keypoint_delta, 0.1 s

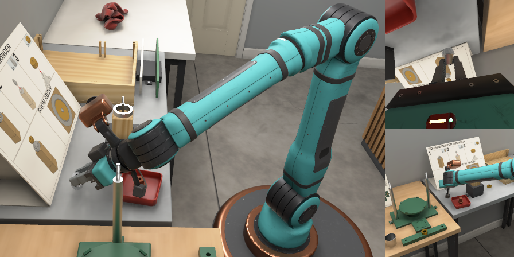R -187 661 695, -74 65 17, -23 0 -97, 20. Camera 724, 7 58 81, 99 -12 0

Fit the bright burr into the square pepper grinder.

R511447529492499477502499515
